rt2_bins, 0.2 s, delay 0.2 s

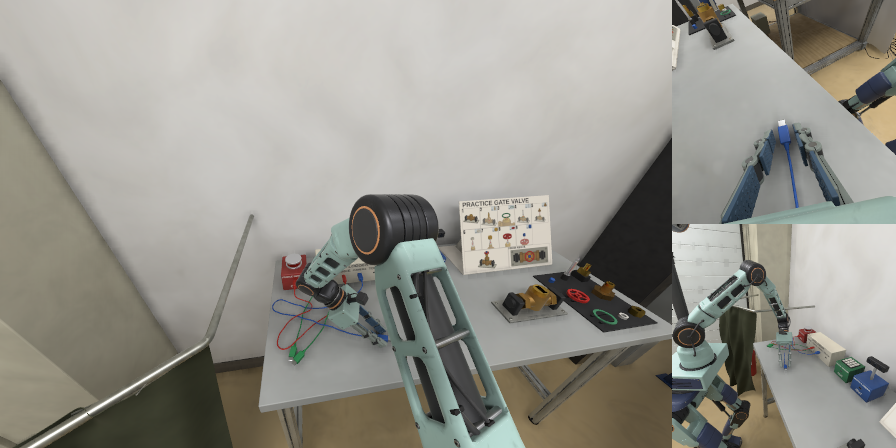R 432 124 24, 6 -70 -71, -100 -9 0, 34. Base. Camera 7 156 657, 83 20 -52, 23 -97 0

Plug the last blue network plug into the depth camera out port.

0 129 128 128 128 128 129 255 128 128 128
